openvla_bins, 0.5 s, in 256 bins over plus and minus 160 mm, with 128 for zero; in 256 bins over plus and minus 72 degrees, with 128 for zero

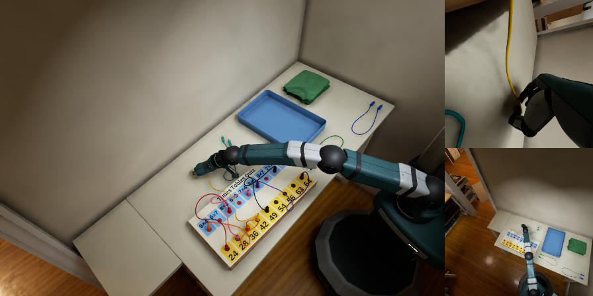R -90 96 1304, -16 7 99, -93 34 -17, 2, tips 18 34 106, 18 57 107, 6 43 70. Base. Camera 1098, -8 -61 -79

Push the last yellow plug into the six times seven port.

127 120 118 128 128 128 1 127 122 132 127 133 132 128 128 124 128 128 128
